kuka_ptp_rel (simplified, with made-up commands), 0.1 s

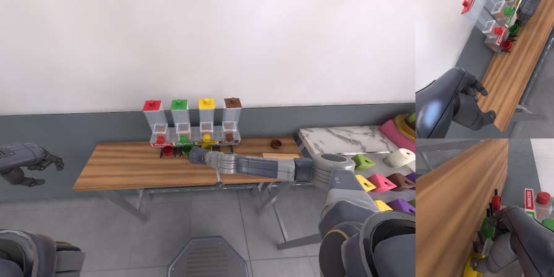R joints 33 61 -109 94 12 -29 -4, 520 26 822, 74 0 -68, 0 100 0, 43, tips 15 7 125, 15 86 126, 6 43 74, -10 40 66, -22 39 60. L joints 98 59 -40 113 86 -108 -33, 316 431 1052, 8 15 -98, -87 49 0, 18, tips 15 -23 124, 15 -70 125, 6 -43 75, -9 -40 66, -21 -39 60. Torso joints 561. Base. Camera 110 -2 1420, 65 -3 -76, -4 -100 0

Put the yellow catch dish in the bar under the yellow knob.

R: PTP_REL {A1 1.12, A2 0.19, A3 -0.08, A4 3.70, A5 -0.21, A6 -2.75, A7 0.15}
R: GRIP(42.7)
L: GRIP(18.2)
